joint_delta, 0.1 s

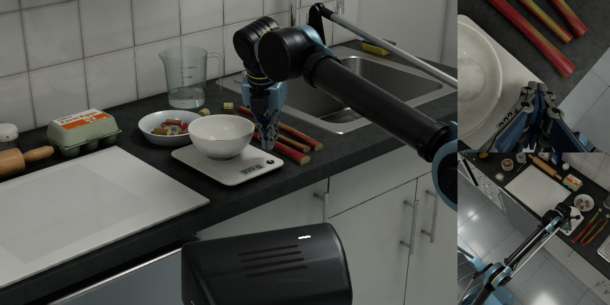R joints -88 47 80 -16 81 60, 358 937 83, 27 15 -95, 50 -87 0, 0. Camera -666 -202 766, 56 71 -43, 78 -63 -1

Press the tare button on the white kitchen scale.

R500498513500500500500
